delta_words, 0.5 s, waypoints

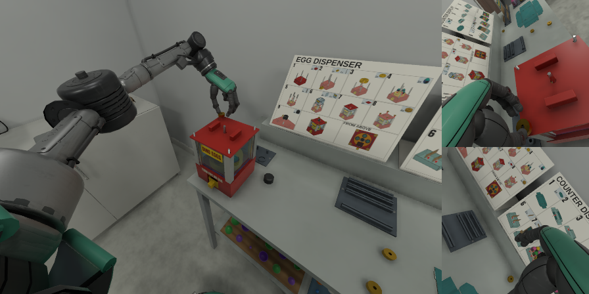R 569 221 97, -1 100 0, 16 1 99, 96, tips 15 -12 123, 24 106 124, 6 106 126, -10 41 66, -22 39 60. L -5 274 520, -3 100 -2, -91 -2 41, 26, tips 14 -27 124, 24 -68 125, 7 -68 125, -10 -40 66, -21 -39 60. Base. Head 25 34. Camera 1308, -3 65 76, 100 5 0

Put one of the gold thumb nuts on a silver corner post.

R away 2 tipaway 0 close 1t500500500i500500500m500500500r500500499l500500500 L left 3 down 7 away 5 tipaway 1 ccw 50 tipleft 1 open 9t499510502i500500499m500500500r500500500l500500500 B500500500 E499500
